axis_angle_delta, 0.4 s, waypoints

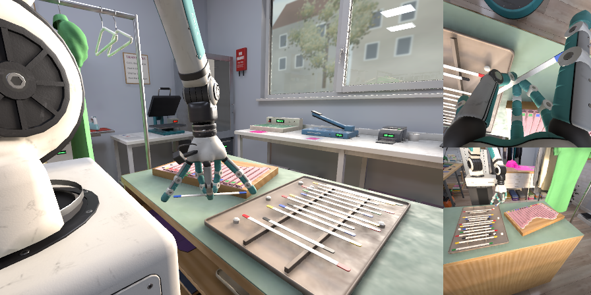R 414 197 68, 4 -4 -100, 59 80 -1, 9, tips 0 -13 147, 109 -35 133, 7 10 147, -7 10 147, -105 -34 135. Base. Camera 100 -234 299, 62 75 -21, 77 -64 -2

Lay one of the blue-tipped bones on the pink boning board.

position: -0.7 9.5 0.0; rotation: 0.03 0.02 1.00 25.4; gripper: 0.0; thumb: 0.0 0.3 -0.2; index: 0.1 0.0 0.0; middle: -0.1 -0.2 -0.1; ring: 0.2 -0.3 -0.1; little: 0.0 0.0 0.0
base: 0.0 0.0 0.0
